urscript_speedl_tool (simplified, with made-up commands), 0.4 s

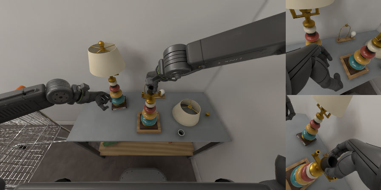R 42 311 320, 1 100 -2, -40 2 92, 28, tips 12 19 105, 20 59 105, 6 59 106, -8 34 55, -18 33 50. L -161 385 278, 64 72 -26, -3 -31 -95, 23, tips 13 -15 91, 14 -64 91, 5 -37 63, -8 -33 55, -18 -33 50. Base. Head 0 48. Camera 657, 0 74 67, 100 0 0

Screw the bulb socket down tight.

right: speedl(in_tool([-0.001, 0.000, 0.000, 0.01, 0.00, 2.09]), a=5)
right: rq_move(218)
right: set_thumb([0.002, 0.016, -0.004])
right: set_index([-0.001, -0.006, 0.000])
right: set_middle([-0.002, -0.007, -0.001])
right: set_ring([0.000, 0.001, -0.007])
right: set_little([0.003, 0.000, -0.006])
left: speedl(in_tool([-0.001, 0.000, 0.000, 0.00, 0.00, 0.00]), a=5)
left: rq_move(180)
left: set_thumb([0.000, 0.000, 0.000])
left: set_index([0.000, 0.000, 0.000])
left: set_middle([0.000, 0.000, 0.000])
left: set_ring([0.000, 0.000, 0.000])
left: set_little([0.000, 0.000, 0.000])
set_base([0.000, 0.000, 0.000])
set_head([0.00, 0.00])
